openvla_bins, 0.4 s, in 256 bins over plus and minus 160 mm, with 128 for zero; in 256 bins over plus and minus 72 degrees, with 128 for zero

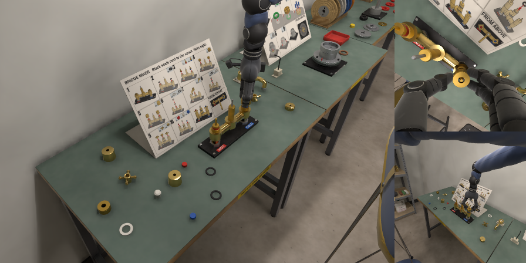R 183 -125 1166, -1 73 68, 16 -67 72, 28, tips 0 -26 176, 15 24 177, -15 25 178. Camera 844, 0 -73 -69

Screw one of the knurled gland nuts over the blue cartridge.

128 136 136 128 128 128 21 128 128 128 128 128 128 128 128 128
